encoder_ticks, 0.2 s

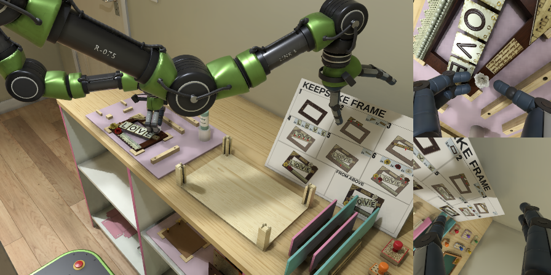R joints 30 48 68 0 -112 0, 721 -590 327, 61 -35 -71, 61 -36 71, 126, tips 0 -75 146, 12 74 147, -12 74 147. L joints -30 13 79 -31 -79 -112, 522 7 28, -9 -7 -99, 81 57 -12, 35, tips 0 27 130, 12 -26 130, -12 -25 131. Torso joints 716. Base. Camera -78 -876 769, 56 58 -60, 73 -69 1
2388,2598,2826,2048,777,2050,126,0,-75,146,12,74,147,-12,74,147,1701,2200,2947,1699,1151,777,35,0,27,130,12,-26,130,-12,-25,131,716,0,0,2048

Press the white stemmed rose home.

2388,2598,2826,2048,777,2050,126,0,-75,146,12,74,147,-12,74,147,1699,2198,2954,1694,1149,779,36,0,27,130,12,-26,130,-12,-25,131,716,0,0,2048
